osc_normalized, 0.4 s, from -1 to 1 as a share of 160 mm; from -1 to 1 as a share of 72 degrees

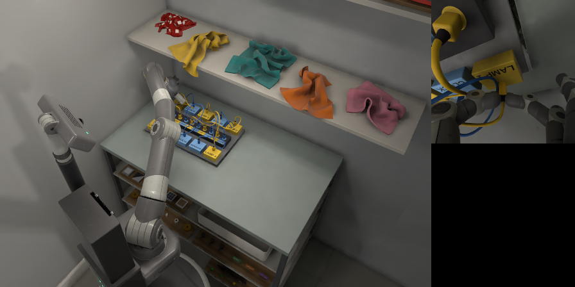R 683 536 64, 54 -4 -84, 19 98 8, 5, tips 0 -16 158, 30 95 176, 0 13 160, -30 98 175. Base. Camera -233 -691 1381, 46 48 -74, 73 -69 0

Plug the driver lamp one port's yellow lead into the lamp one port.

[-0.015, -0.002, 0.094, 0.000, 0.000, 0.000, 0.99, 0.000, 0.000, 0.000, 0.000, 0.000, 0.000, 0.000, 0.000, 0.000, 0.000, 0.000, 0.000, 0.000, 0.000, 0.000]
